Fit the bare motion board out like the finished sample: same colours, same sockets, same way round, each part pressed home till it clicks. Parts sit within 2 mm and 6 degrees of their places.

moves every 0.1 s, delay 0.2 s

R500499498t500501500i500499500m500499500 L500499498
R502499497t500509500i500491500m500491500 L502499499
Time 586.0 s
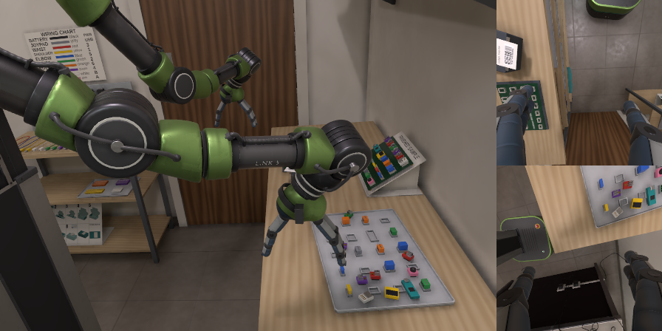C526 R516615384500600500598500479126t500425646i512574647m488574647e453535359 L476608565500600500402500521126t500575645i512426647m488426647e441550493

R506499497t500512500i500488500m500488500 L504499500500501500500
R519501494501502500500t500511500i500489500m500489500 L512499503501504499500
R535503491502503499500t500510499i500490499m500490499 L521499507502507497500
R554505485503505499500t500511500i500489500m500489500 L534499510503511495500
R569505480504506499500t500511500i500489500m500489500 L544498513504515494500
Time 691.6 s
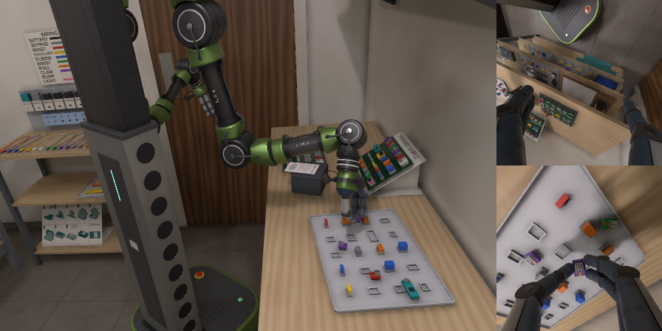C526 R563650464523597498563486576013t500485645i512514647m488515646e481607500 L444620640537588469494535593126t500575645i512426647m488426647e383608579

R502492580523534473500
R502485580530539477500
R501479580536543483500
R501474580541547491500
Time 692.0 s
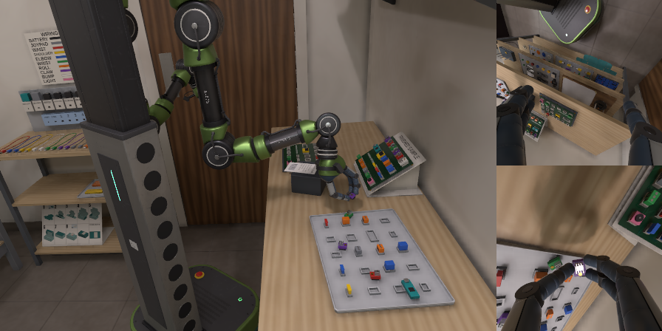C526 R566648492554584500576452544013t500485645i512514647m488515646e466608505 L444620640537588469494535593126t500575645i512426647m488426647e383608579

R501472579544548499500
R501469579543547509500
R501468579539542518500
R500474580531536526500
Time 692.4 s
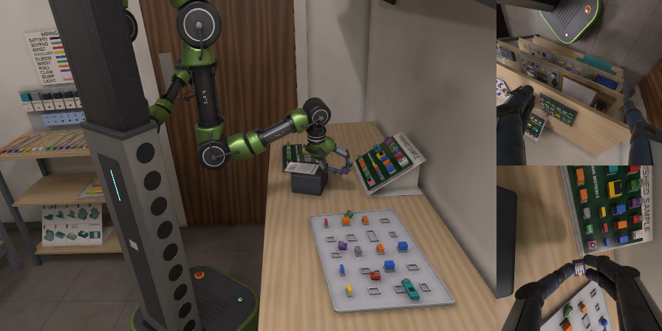C526 R567640519564577503575439473013t500485645i512514647m488515646e461608504 L444620640537588469494535593126t500575645i512426647m488426647e383608579

R499486580522529530500
R499505581511522532500
R498522581502518532500
R497533581496517529500
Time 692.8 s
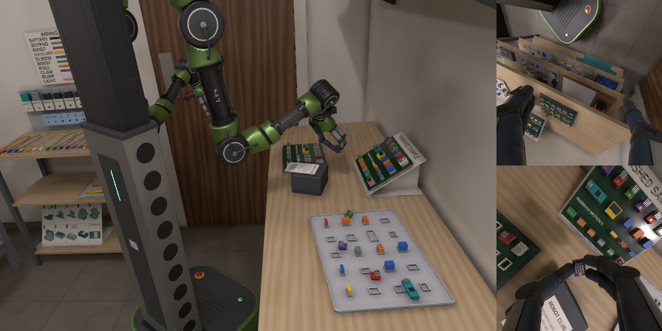C526 R567633547542591507564476427013t500485645i512514647m488515646e475608507 L444620640537588469494535593126t500575645i512426647m488426647e383608579

R496536581494518524500
R494531581495522516500
R492523580497526510500
R490513579499530505500
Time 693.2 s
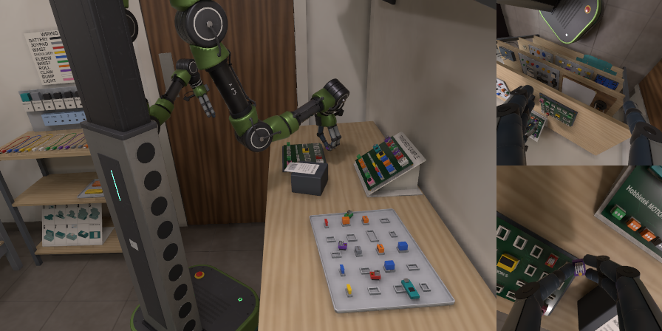C526 R566644575510599497552493415013t500485645i512514647m488515646e493603519 L444621640537588469494535593126t500575645i512426647m488426647e383608578

R489505578501532502500
R489500573501532500500
R490499565502529499500
R492502550502523499500
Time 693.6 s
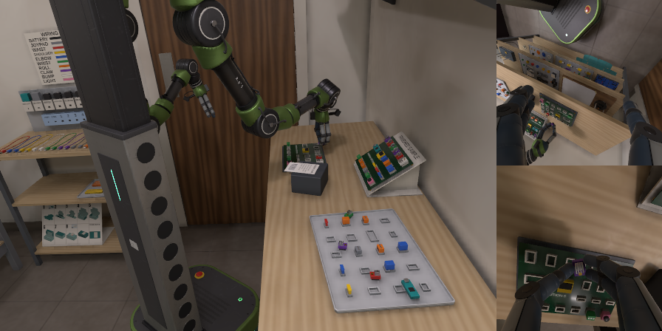C526 R563649602500600492520492402013t500485645i512514647m488515646e500597532 L444620640537588469494535593126t500575645i512426647m488426647e383608578

R494506535502516499500
R497512519501509499500
R499515509
R500512503
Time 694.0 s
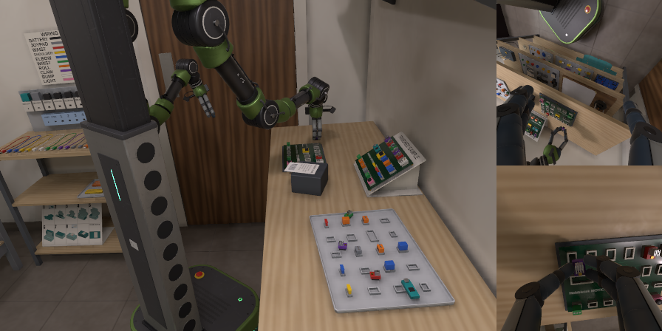C526 R561650619499600493494493400013t500485645i512514647m488515646e501593542 L444621640537588469494535593126t500575645i512426647m488426647e383608578

hold
hold
hold
Ri500488496
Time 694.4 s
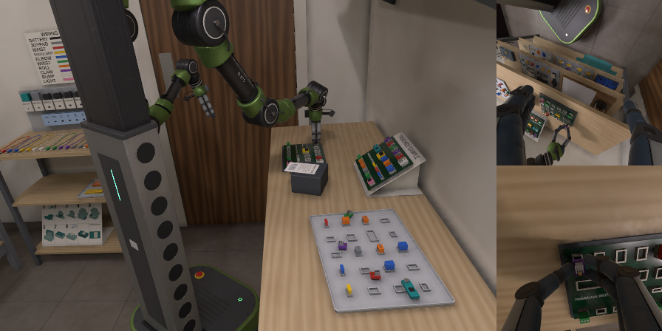C526 R561655620499600493492493401013t500485645i512514647m488515646e501592543 L444620640537588469494535593126t500575645i512426647m488426647e383608578

hold
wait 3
R500499498
hold
hold
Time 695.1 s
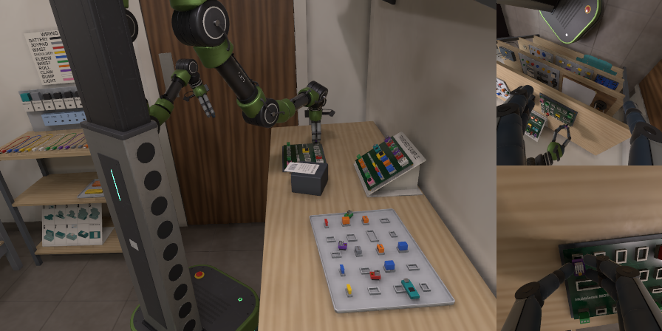C526 R561654620499600493492493401013t500485645i512514647m488515646e501592543 L444620640537588469494535593126t500575645i512426647m488426647e383608578

hold
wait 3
R499502501500502499500
R498504501500504498500
R498506501
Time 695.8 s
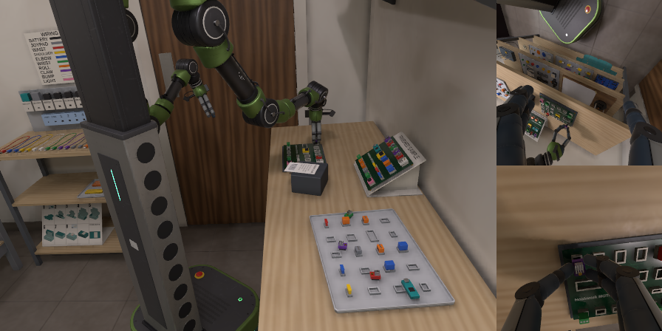C526 R561654620499600493492493401013t500485645i512514647m488515646e501592543 L444620640537588469494535593126t500575645i512426647m488426647e383608578

R498507500
R499507500
R499508499
R499508499
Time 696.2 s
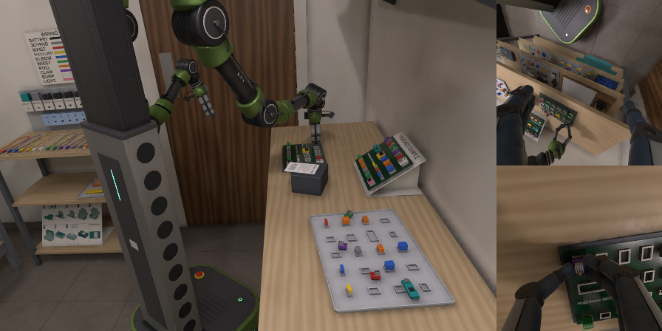C526 R561657621501600493488493401013t500485645i512514647m488515646e500593543 L444620640537588469494535593126t500575645i512426647m488426647e383608578

R499509499t500511496i500488495
hold
hold
R499504499
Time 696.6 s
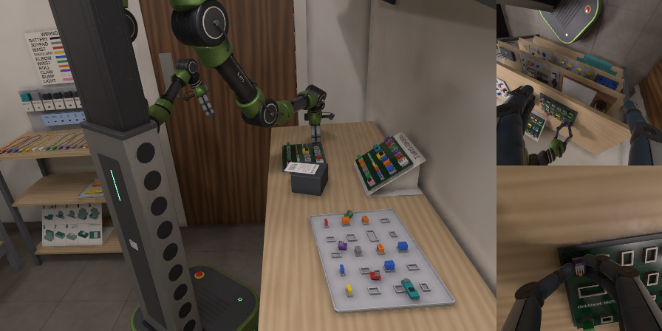C526 R561658621501600493488494401013t500485645i512514647m488516646e500592543 L444620640537588469494535593126t500575645i512426647m488426647e383608578

R499501499
hold
R499501499
hold
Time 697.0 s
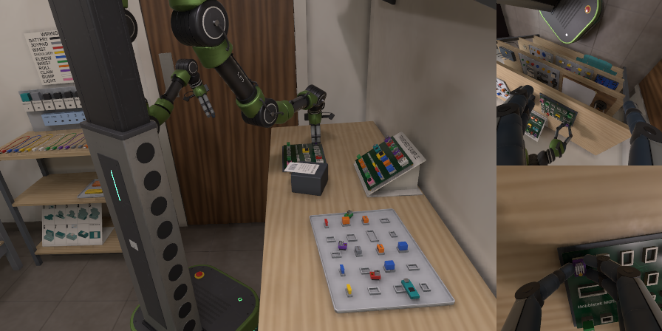C526 R561658621501600493488493401013t500485645i512515646m488516646e500592543 L444621640537588469494535593126t500575645i512426647m488426647e383608578

hold
R499501499t500505499i500493498m500495499
R499500499t500501500i500499500m500499500
R499499499t500499500i500502500m500501500
R499497499t500497500i500503500m500503500
R499488499t500496500i500504500m500504500
R499479498500501500500t500494500i500505500m500505500
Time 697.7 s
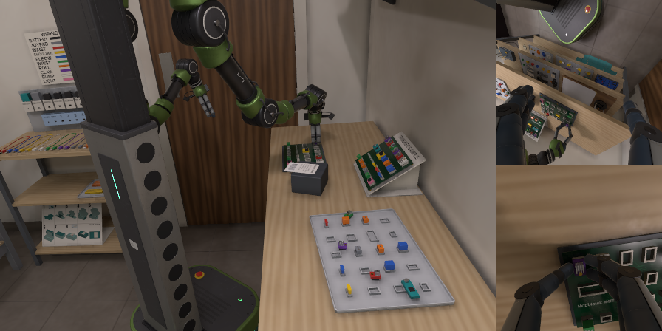C526 R561658621501600493488493401016t500484645i512516647m488517646e500593543 L444621640537588469494535593126t500575645i512426647m488426647e383608578

R500475493m500503500
R500478485500503500500
R502486470500505500500
R504493456500508500500t500499500
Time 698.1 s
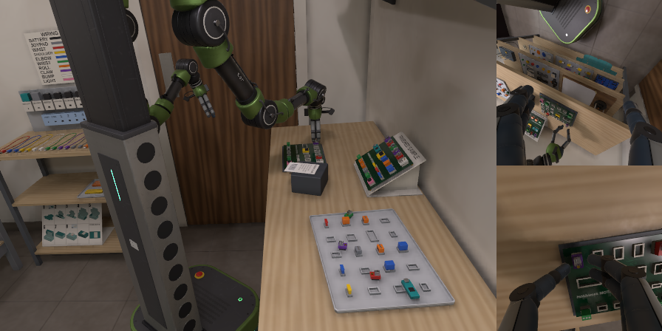C526 R561652620501600493488493401026t500478645i512521647m488521646e500593542 L444620640537588469494535593126t500575645i512426647m488426647e383608578

R506498439500511501500
R508500428500513501500
R508500421500515500500
R508498419500515500500
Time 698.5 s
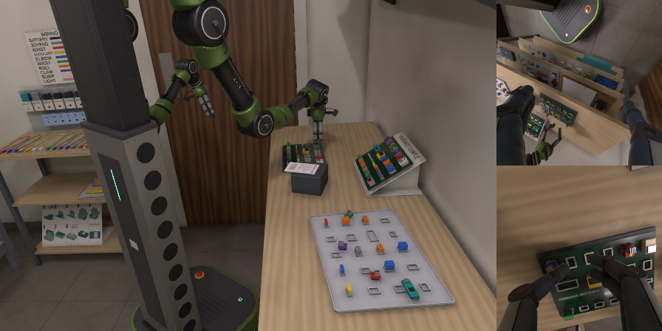C526 R562649604500600494478494403027t500477645i512522647m488521646e496598533 L444620640537588469494536593126t500575645i512426647m488426647e383608578

R507488418499515500500
R508477418499515500500
R508468418499515500500
R508467418499515500500
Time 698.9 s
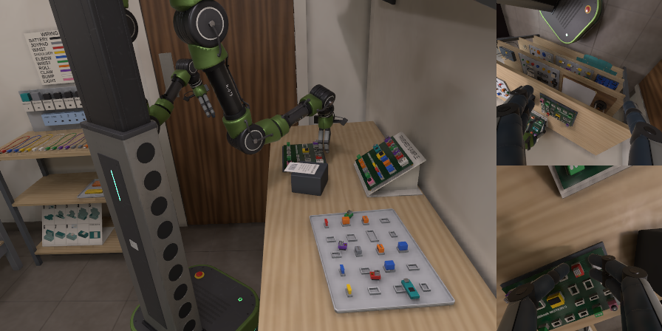C526 R564647575499600494460494408028t500477645i512522647m488521646e487605519 L444620640537588469494535593126t500575645i512426647m488426647e383608578

R508477418499515500500
R508493418499515500500
R508512418499515501500
R508525418500515501500
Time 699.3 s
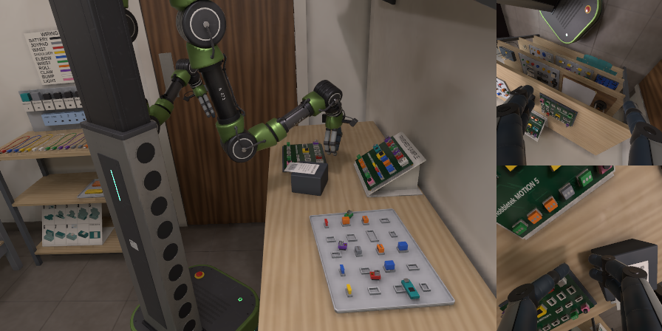C526 R567637547498600495444495417028t500477645i512522647m488521646e481607510 L444620640537588469494535593126t500575645i512426647m488426647e383608578

R508524418500515500500
R508518418499515500500
R508513418499515500500
R508514418499515500500
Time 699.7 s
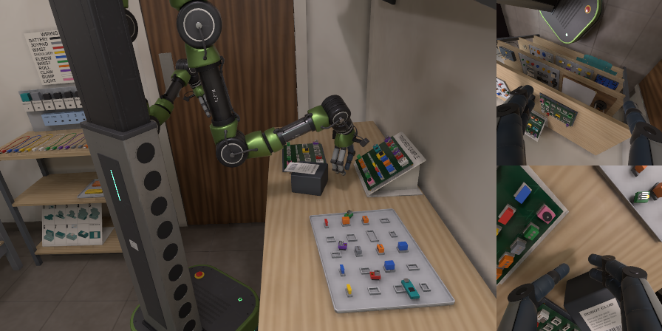C526 R569644519496600497430495429028t500477645i512522647m488521646e476608505 L444620640537588469494535593126t500575645i512426647m488426647e383608579

R509513417499515499500
R509510417499515499500
R509505417499515499500
R508502417499515500500
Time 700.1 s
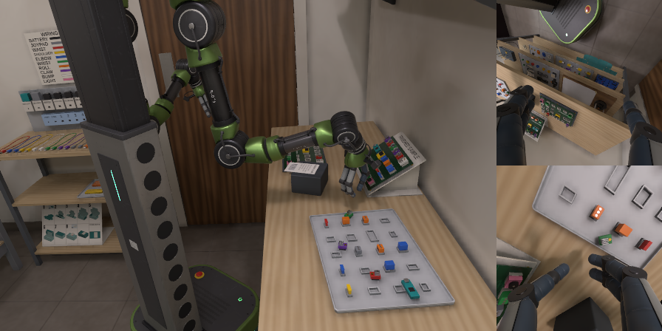C526 R572649490496600497418495442028t500477645i512522647m488521646e477607502 L444620640537588469494535593126t500575645i512426647m488426647e383608579

R509500417499515500500
R509499417499515500500
R509499417499515500500
R508499417499515500500
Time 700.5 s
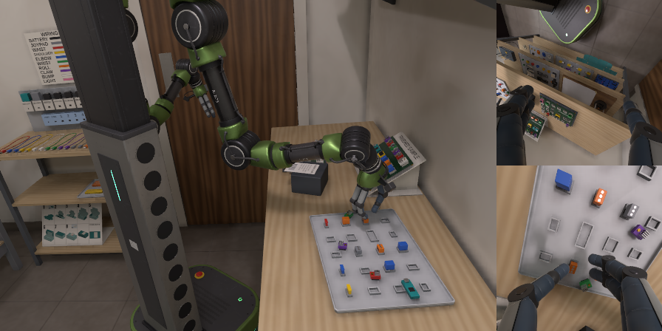C526 R574650462495600498409495458028t500477645i512522647m488521646e484606496 L444620640537588469494535593126t500575645i512426647m488426647e383608579

R508499418500515499500
R508499418500515499500
R507498421499515499500
R507498425499514500500
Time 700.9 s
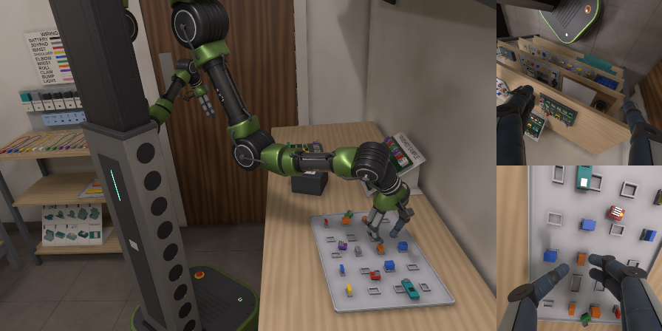C526 R577650433495600500403495475028t500477645i512522647m488521646e494601483 L444620640537588469494535593126t500575645i512426647m488426647e383608579

R505498436499512500500
R504499449499509499500
R502503468499506499500
R501507482
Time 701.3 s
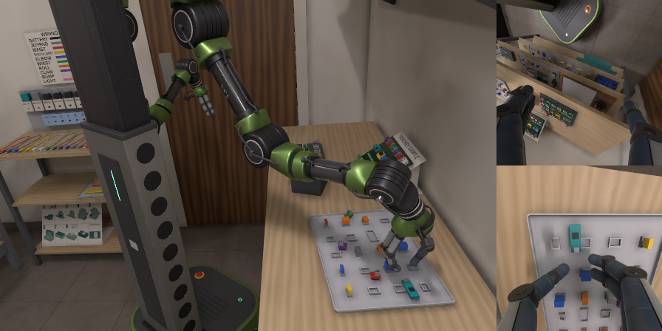C526 R579650408494600501401495491028t500477645i512522647m488521646e502593468 L444620640537588469494535593126t500575645i512426647m488426647e383608579

R500506493
hold
hold
hold
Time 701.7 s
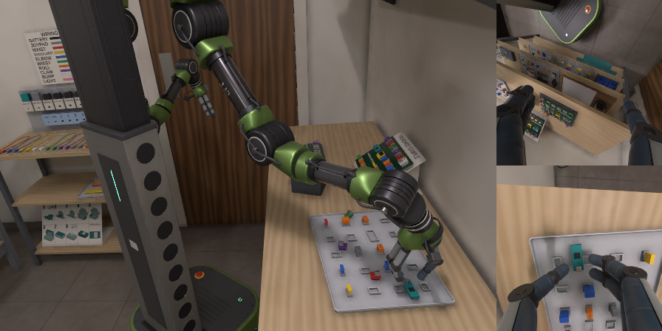C526 R580652401495600500400495495028t500477645i512522647m488521646e505588463 L444620640537588469494535593126t500575645i512426647m488426647e383608579

hold
hold
hold
hold
R499499501
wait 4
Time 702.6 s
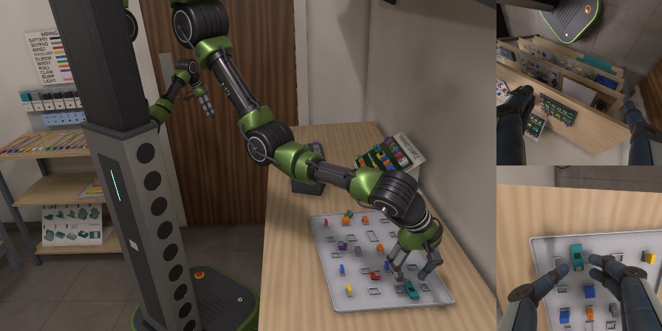C526 R580652402495600500400495495028t500477645i512522647m488521646e505588463 L444620640537588469494535593126t500575645i512426647m488426647e383608579

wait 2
R499507499
R499515499
R499520500
R499519500
R499514500500500500500
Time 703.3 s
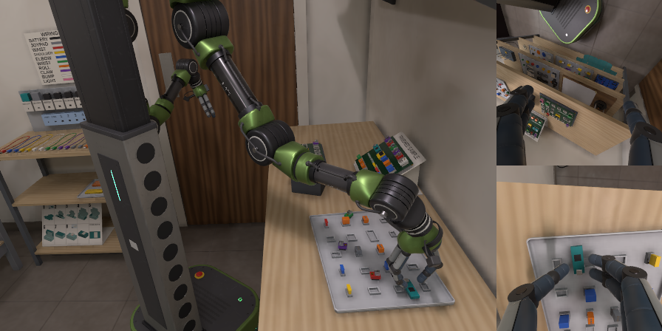C526 R580656401495600500400495495028t500477645i512522647m488521646e505588463 L444620640537588469494535593126t500575645i512426647m488426647e383608579

R499509500
hold
hold
hold
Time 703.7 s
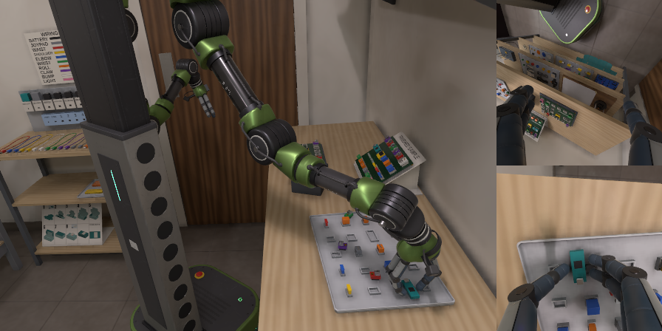C526 R580661401495600500400495495028t500477645i512522647m488521646e506587462 L444620640537588469494535593126t500575645i512426647m488426647e383608579

Rt500504500i500495500m500496500
Rt500510500
Rt500505500i500495500m500495500
Rt500505500i500494500m500495500
Rt500499500i500499500m500495500
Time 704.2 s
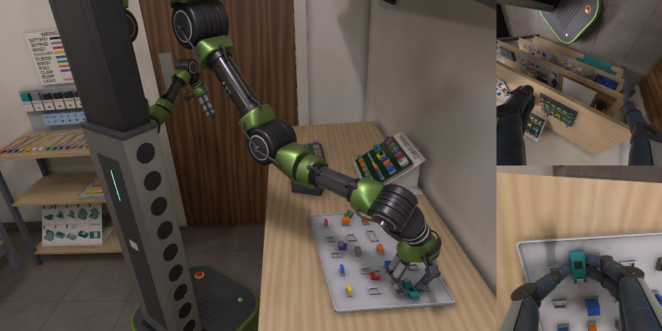C526 R580661401495600500400495495019t500482645i512518647m488519646e506587462 L444620640537588469494535593126t500575645i512426647m488426647e383608579

Rt500504499i500498499m500499500
Rt500509496i500495497m500496498
Rt500514494i500491496m500493497
Rt500514494i500490496m500491496
